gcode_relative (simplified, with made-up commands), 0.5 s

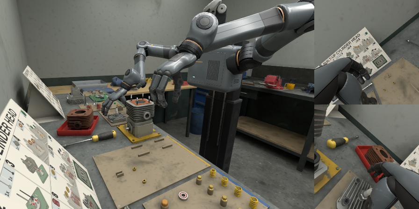R 557 -253 47, -1 -1 -100, 100 -9 -1, 96, tips 17 -25 116, 30 116 117, 6 117 119, -19 116 116. L 642 232 247, 0 0 -100, -99 11 0, 44, tips 17 -16 123, 26 -77 125, 6 -76 124, -15 -77 121. Base. Camera 977 583 379, -62 -73 -29, -77 64 4

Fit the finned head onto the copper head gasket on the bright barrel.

T1 G91 G1 X0.3 Y0.8 Z-7.7
T1 M100 (thumb) 0.2 1.8 1.0
T2 G91 G1 X0.0 Y0.0 Z0.0 A0.0 B0.0 C0.0 S44.0
